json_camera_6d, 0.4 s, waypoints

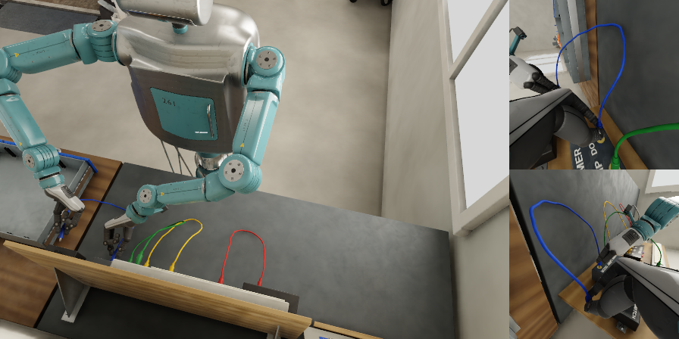R -564 179 1015, -32 93 15, 95 32 8, 1, tips 10 33 125, 16 54 126, 6 45 64. L -422 251 1040, -16 98 10, 97 17 -17, 0, tips 15 -37 124, 15 -59 126, 7 -45 64. Base. Camera 1947, 0 -53 -85
{"right": {"position": [-0.564, 0.179, 1.015], "rotation": [-0.024, -0.170, 0.985, 0.946, 0.316, 0.077], "gripper": 0.001, "thumb": [0.010, 0.033, 0.125], "index": [0.016, 0.054, 0.126], "middle": [0.006, 0.045, 0.064]}, "left": {"position": [-0.422, 0.251, 1.040], "rotation": [0.182, -0.072, 0.981, 0.970, 0.174, -0.168], "gripper": 0.000, "thumb": [0.015, -0.037, 0.124], "index": [0.015, -0.059, 0.126], "middle": [0.007, -0.045, 0.064]}, "base": [0.000, 0.000, 0.000]}

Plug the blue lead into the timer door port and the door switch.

{"right": {"position": [-0.564, 0.179, 1.015], "rotation": [-0.024, -0.170, 0.985, 0.946, 0.316, 0.077], "gripper": 0.000, "thumb": [0.013, 0.044, 0.122], "index": [0.018, 0.044, 0.124], "middle": [0.007, 0.045, 0.064]}, "left": {"position": [-0.422, 0.257, 1.036], "rotation": [0.182, -0.072, 0.981, 0.970, 0.174, -0.167], "gripper": 0.000, "thumb": [0.016, -0.047, 0.121], "index": [0.017, -0.049, 0.124], "middle": [0.007, -0.045, 0.065]}, "base": [0.000, 0.000, 0.000]}
